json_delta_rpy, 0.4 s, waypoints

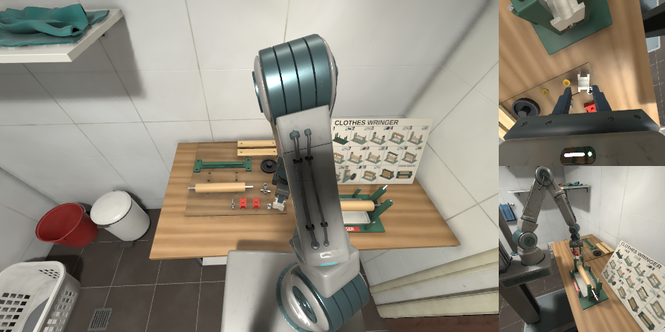R 397 33 882, 1 0 -100, -96 29 -1, 40. Base. Camera -1 152 1567, 62 1 -78, 2 -100 0

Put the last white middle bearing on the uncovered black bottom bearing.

{"arm": {"position": {"x": -3.2, "y": 3.8, "z": -53.0}, "rotation": {"roll": -0.2, "pitch": 0.2, "yaw": -4.0}}}
